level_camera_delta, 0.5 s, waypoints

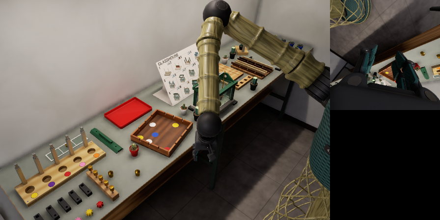R 154 859 798, 3 95 30, -100 0 8, 50. Base. Camera 1134, 0 62 79, 100 0 0

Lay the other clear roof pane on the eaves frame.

R500500500 B652496469
